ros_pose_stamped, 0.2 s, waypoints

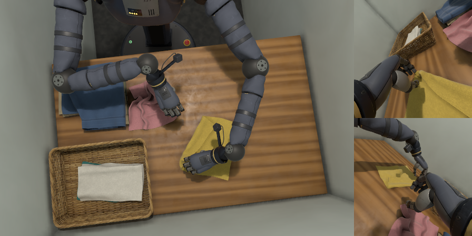R 450 136 162, 11 24 -96, 89 42 21, 36, tips 15 21 124, 21 72 125, 4 73 126, -13 73 121, -28 74 109. L 670 202 79, 9 -20 -98, -35 91 -22, 23, tips 15 -29 124, 21 -66 125, 4 -67 125, -13 -67 122, -28 -69 110. Base. Camera 604 134 1169, -10 0 -100, -2 100 0
right_pose: {position: {x: 0.4504, y: 0.1357, z: 0.1618}, orientation: {x: -0.524, y: -0.841, z: -0.133, w: 0.018}}
right_gripper: {position: 0.0363}
right_thumb: {thumb_x: 0.0149, thumb_y: 0.0212, thumb_z: 0.1245}
right_index: {index_x: 0.0211, index_y: 0.0723, index_z: 0.1253}
right_middle: {middle_x: 0.0040, middle_y: 0.0727, middle_z: 0.1258}
right_ring: {ring_x: -0.0129, ring_y: 0.0727, ring_z: 0.1215}
right_little: {little_x: -0.0278, little_y: 0.0745, little_z: 0.1090}
left_pose: {position: {x: 0.6699, y: 0.2020, z: 0.0794}, orientation: {x: -0.183, y: 0.977, z: -0.106, w: 0.024}}
left_gripper: {position: 0.0228}
left_thumb: {thumb_x: 0.0151, thumb_y: -0.0286, thumb_z: 0.1241}
left_index: {index_x: 0.0210, index_y: -0.0661, index_z: 0.1250}
left_middle: {middle_x: 0.0041, middle_y: -0.0668, middle_z: 0.1252}
left_ring: {ring_x: -0.0129, ring_y: -0.0669, ring_z: 0.1218}
left_little: {little_x: -0.0276, little_y: -0.0685, little_z: 0.1097}
base: {forward: 0.0000, left: 0.0000, turn_left: 0.000}

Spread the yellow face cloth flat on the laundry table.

right_pose: {position: {x: 0.4514, y: 0.1352, z: 0.1622}, orientation: {x: -0.520, y: -0.843, z: -0.137, w: 0.018}}
right_gripper: {position: 0.0365}
right_thumb: {thumb_x: 0.0152, thumb_y: 0.0213, thumb_z: 0.1246}
right_index: {index_x: 0.0209, index_y: 0.0717, index_z: 0.1252}
right_middle: {middle_x: 0.0044, middle_y: 0.0716, middle_z: 0.1248}
right_ring: {ring_x: -0.0129, ring_y: 0.0721, ring_z: 0.1214}
right_little: {little_x: -0.0277, little_y: 0.0740, little_z: 0.1090}
left_pose: {position: {x: 0.6475, y: 0.2257, z: 0.1014}, orientation: {x: -0.146, y: 0.985, z: -0.086, w: 0.016}}
left_gripper: {position: 0.0247}
left_thumb: {thumb_x: 0.0151, thumb_y: -0.0271, thumb_z: 0.1243}
left_index: {index_x: 0.0211, index_y: -0.0660, index_z: 0.1250}
left_middle: {middle_x: 0.0041, middle_y: -0.0667, middle_z: 0.1251}
left_ring: {ring_x: -0.0128, ring_y: -0.0676, ring_z: 0.1218}
left_little: {little_x: -0.0276, little_y: -0.0692, little_z: 0.1097}
base: {forward: 0.0000, left: 0.0000, turn_left: 0.001}
